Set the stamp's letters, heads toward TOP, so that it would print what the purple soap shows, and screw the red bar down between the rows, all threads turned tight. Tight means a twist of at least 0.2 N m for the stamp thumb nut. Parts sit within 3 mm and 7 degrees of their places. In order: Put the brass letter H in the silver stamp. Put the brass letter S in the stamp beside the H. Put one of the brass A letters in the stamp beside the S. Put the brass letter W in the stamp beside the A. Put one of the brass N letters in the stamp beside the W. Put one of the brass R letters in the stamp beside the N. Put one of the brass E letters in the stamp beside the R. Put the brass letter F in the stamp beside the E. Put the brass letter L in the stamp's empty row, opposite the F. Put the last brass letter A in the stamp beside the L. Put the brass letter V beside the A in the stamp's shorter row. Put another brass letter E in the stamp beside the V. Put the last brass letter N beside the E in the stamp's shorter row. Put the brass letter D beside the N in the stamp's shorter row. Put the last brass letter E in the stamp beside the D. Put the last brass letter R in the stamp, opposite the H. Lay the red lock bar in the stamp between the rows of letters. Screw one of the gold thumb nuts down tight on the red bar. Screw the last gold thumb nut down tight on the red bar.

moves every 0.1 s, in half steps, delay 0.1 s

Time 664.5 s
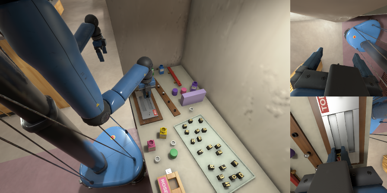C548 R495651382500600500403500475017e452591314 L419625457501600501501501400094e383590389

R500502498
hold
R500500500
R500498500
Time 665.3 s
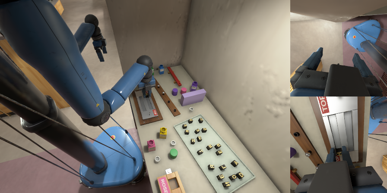C548 R494648382500600500403500475023e452591314 L419625457501600501501501400094e383590389

R527476476500504500500
R549490458500506500500
R573498438500506500500
R589500424500508500500
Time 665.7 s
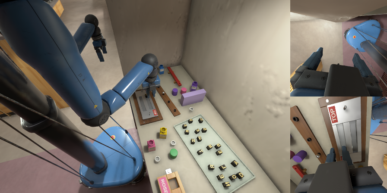C548 R502644375500600500402500478023e451591313 L419625457501600501501501400094e383590389

R598500417498508500500
R602500416498508500500
R604500416500508498500
R602500415500506498500
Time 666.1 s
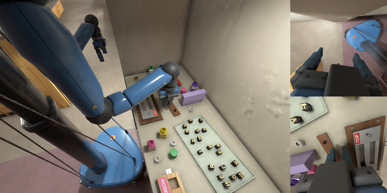C548 R524644357499600501401499484023e455591316 L419625457501600501501501400094e383590389

R602500415498506498500
R602500415498508498500
R604498414498508498500
R600498417498508498500
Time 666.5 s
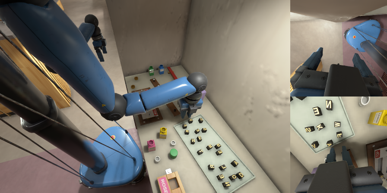C548 R546644338500600501401500489023e467590318 L419625457501600501501501400094e383590389

R588500428498508498500
R571504443500506500500
R546510464500504500500
R522514483
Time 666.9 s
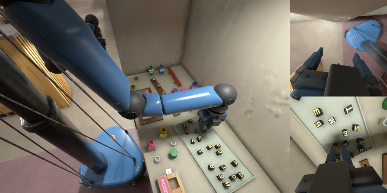C548 R564645323499600501400499494023e483586316 L419625457501600501501501400094e383590389

R507510493
hold
hold
hold
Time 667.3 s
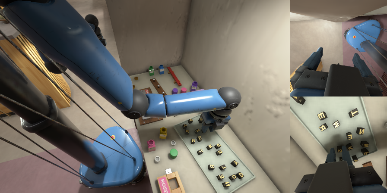C548 R565647322500600500400500495023e486585316 L419625457501600501501501400094e383590389

R498506500500502498500
R498512500
R498518502
R498520502
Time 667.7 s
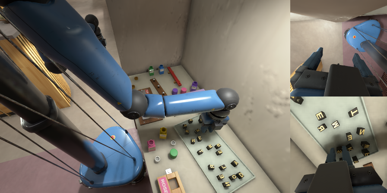C548 R565649322500600500400500496023e485585316 L419625457501600501501501400094e383590389

R500518500
R500514498500500500477
R500508500
hold
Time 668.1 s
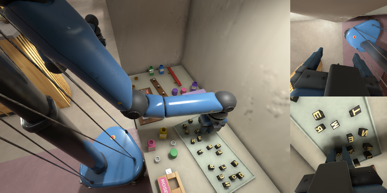C548 R565652322500600500400500496023e485585316 L419625457501600501501501400094e383590389

hold
hold
hold
R500498498
R500492498
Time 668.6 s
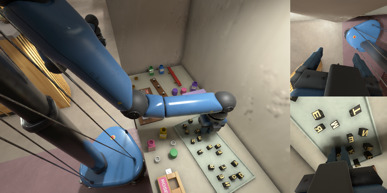C548 R565653322500600500400500496017e485585316 L419625457501600501501501400094e383590389

R500480500
R498462502
R495450505
R482456514500498502500
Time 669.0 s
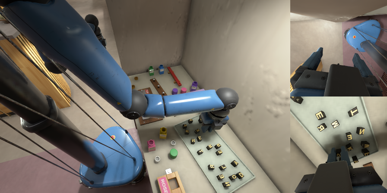C548 R564647322501600500400501496017e485585316 L419625457501600501501501400094e383590389

R463470529500496502500
R438486550500494500500
R416496567500492500500
R403500575500492500500
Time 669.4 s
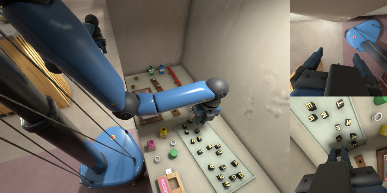C548 R554641330500600500400500492017e477587317 L420625457501600501501501400094e383590389

R397500580500492500500
R397500580500492502500
R399500579500492502500
R399502581502492502500
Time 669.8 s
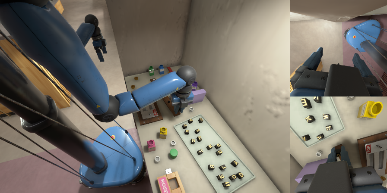C548 R532641348500600499401500486017e460591317 L419625457501600501501501400094e383590389

R399502581502492502500
R397500582502492502500
R401500579502492500500
R412500570500492500500
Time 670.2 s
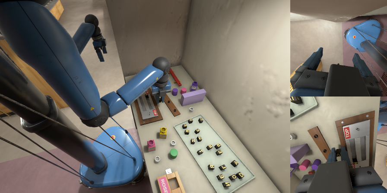C548 R510641366500600499402500480017e451591313 L419625457501600501501501400094e383590389

R427504560500494502500
R453516540502496502500
R476528521502496502500
R491530507
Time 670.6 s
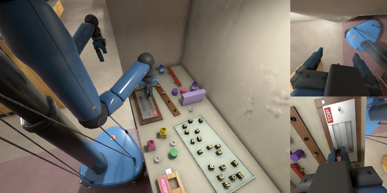C548 R496644376500600500403500475017e450591311 L419625457501600501501501400094e383590389

R498522502
R500512500
hold
hold
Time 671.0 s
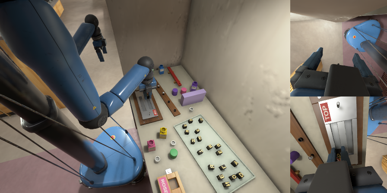C548 R496648377500600500403500475017e450591311 L419625457501600501501501400094e383590389

hold
R500500502
R499502506
R499504508
R499508506
